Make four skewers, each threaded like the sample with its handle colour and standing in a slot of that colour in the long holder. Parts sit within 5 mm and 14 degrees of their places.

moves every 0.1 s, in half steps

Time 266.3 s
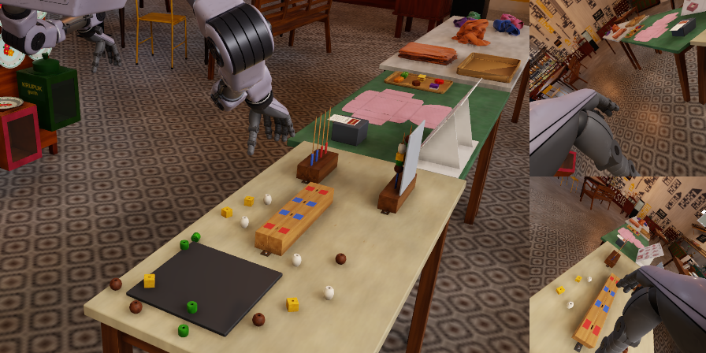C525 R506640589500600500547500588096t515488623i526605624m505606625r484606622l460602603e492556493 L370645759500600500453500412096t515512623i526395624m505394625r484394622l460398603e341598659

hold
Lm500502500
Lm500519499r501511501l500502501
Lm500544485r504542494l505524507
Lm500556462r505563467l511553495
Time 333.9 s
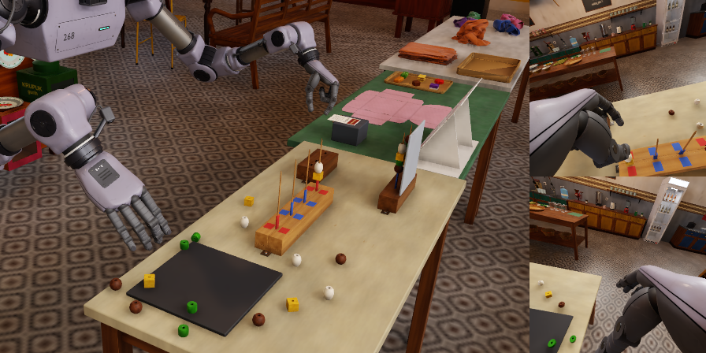C525 R452632474521593531575505434096t515488623i526605624m505606625r484606622l460602603e359623511 L547638652487594467404496527018t515476624i522431626m505456574r489460566l473462559e461624707

L494470499497496503500
L498484499
hold
hold
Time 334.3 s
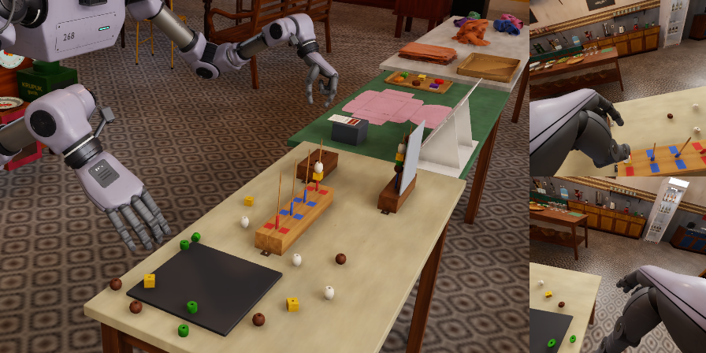C525 R452632474521593531575505434096t515488623i526605624m505606625r484606622l460602603e359623511 L546632652486593465403495524018t515476624i522431626m505456574r489460566l473462559e463623708

hold
hold
Rm500493500r500499500
Rm500467494r502480500l502492504
Rm500444473r504448487l508464505
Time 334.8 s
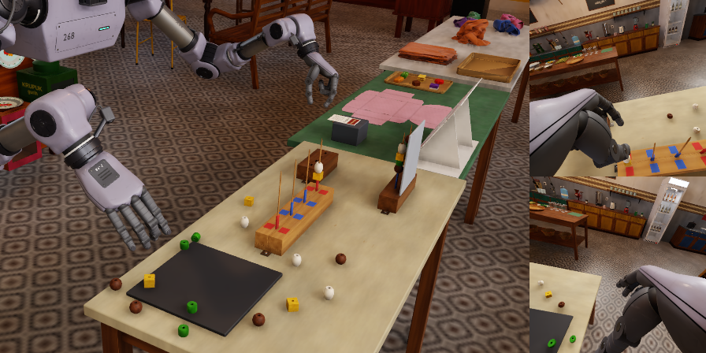C525 R452632474521593531575505434096t515488623i526605624m505595625r484602622l461601604e359623511 L546632652486593465403495525018t515476624i522431626m505456574r489460566l473462559e463623708

Ri500499500m500448456r505437457l512440485
Rm500471460r503457447l511446458
Rm500491477r501484461l505472454
Rm500497492r500499483l501494472
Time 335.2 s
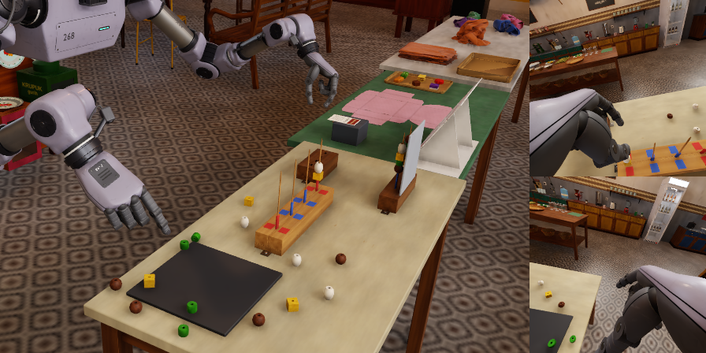C525 R452632474521593531575505434071t515488623i526604624m505544579r489540570l473537566e359623511 L546632652486593465403495525018t515476624i522431626m505456574r489460566l473462559e463623708

Rm500500495r500500494l500501490
Rl500501496
Rm500501497 B500498505
B499495513
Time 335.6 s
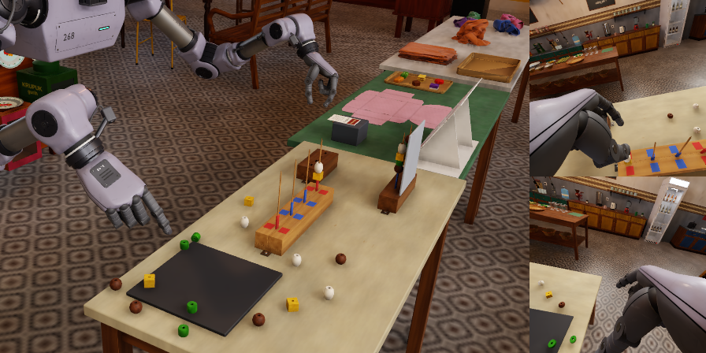C525 R453632475521593531575505434071t515488623i526604624m505544575r489540566l473538560e359623511 L545632652486593465403495524018t515476624i522431626m505456574r489460566l473462559e462623708

B498491523
B497488533
B496485542
B495482550
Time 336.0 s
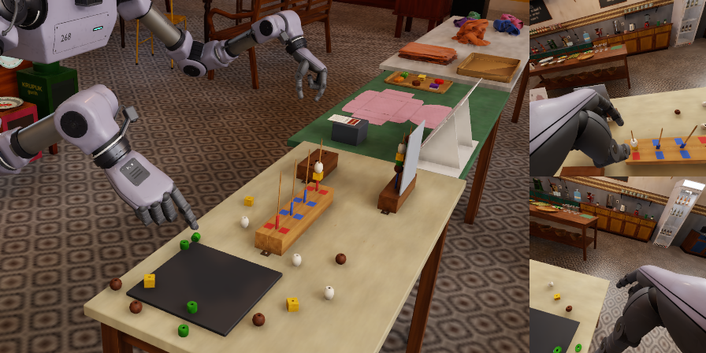C525 R465632479517593533582505443071t515488623i526604624m505544574r489540566l473538560e366623506 L538632666490593464401495514018t515476624i522431626m505456574r489460566l473462559e451623712

B495479558
B495477565
B494475571
B494473576
